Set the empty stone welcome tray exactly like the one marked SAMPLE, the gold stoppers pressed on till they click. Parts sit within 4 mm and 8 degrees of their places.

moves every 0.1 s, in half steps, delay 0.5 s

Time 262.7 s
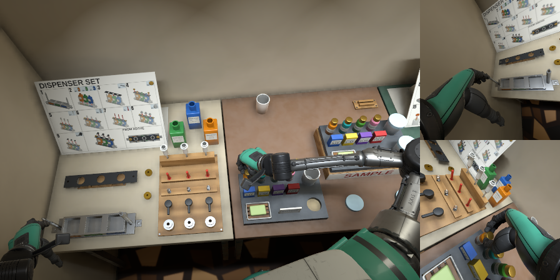C560 R521739354495600497445500583014t515531624i523558624m506563625r490543556l478542551e621672327 L388704291500600501556501417096t515512623i521394624m504394625r487393622l472396602e414676187

Rt500504499m500496499
Rt500501500i500499500m500499500
Rt500499500i500501500m500501500
Rt500498500i500502500m500502500
Rt500498500i500503500m500502500
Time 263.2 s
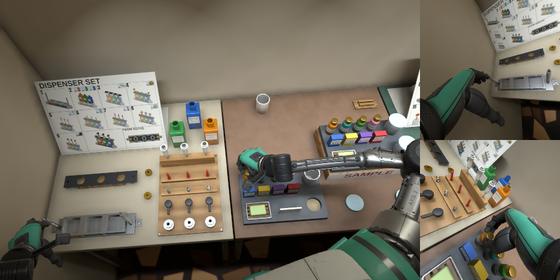C560 R521739354494600498445498583014t515531624i523558624m506563625r490543556l478542551e621673326 L388704291500600501556501417096t515512623i521394624m504394625r487393622l472396602e414676187

Rt500497500i500504500m500503500
Rt500492500i500511501m500508500r500498503l501498502
Rt500487500i500517501m500513499r500499503l501497503
Rt500483500i500520501m500516500r500498506l500498506
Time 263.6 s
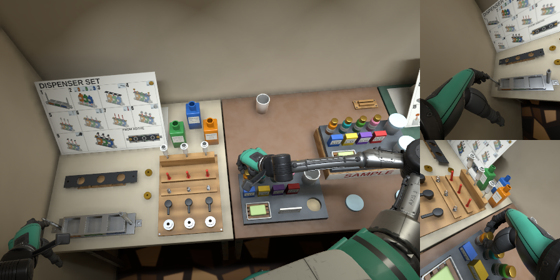C560 R521739354494600498445498583016t515530624i523558624m506564626r490543556l478542551e621673326 L388704291500600501556501417096t515512623i521394624m504394625r487393622l472396602e414676187

Rt500484500i500517500m500515500r500499503
Rt500490500i500511500l500500503
Rr500500502l501500502
hold
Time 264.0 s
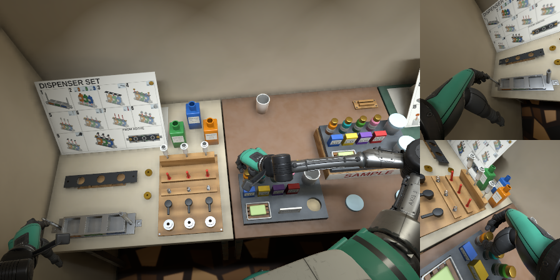C560 R521739354494600498445498583029t515524624i523566625m506570626r490542557l479541552e621673326 L388704291500600501556501417096t515512623i521394624m504394625r487393622l472396602e414676187

Rr500500502l501500502
Rr500500502
Rr500500502l500500501
R500496500
